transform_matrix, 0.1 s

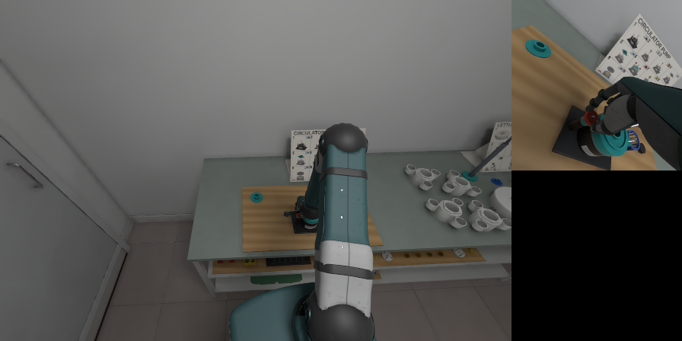R 515 -141 868, 0 0 -100, 95 -32 0, 2, tips 3 34 124, 27 58 126, 6 44 70. Camera 18 158 1739, 67 -12 -73, -18 -98 0
matrix: 0.323 0.946 -0.002 0.515 0.946 -0.323 -0.001 -0.141 -0.002 -0.002 -1.000 0.868; gripper: 0.002; thumb: 0.003 0.034 0.124; index: 0.027 0.058 0.126; middle: 0.006 0.044 0.070

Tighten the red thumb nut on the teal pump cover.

matrix: 0.325 0.946 -0.003 0.515 0.946 -0.325 -0.001 -0.141 -0.002 -0.003 -1.000 0.868; gripper: 0.000; thumb: 0.019 0.046 0.120; index: 0.021 0.046 0.120
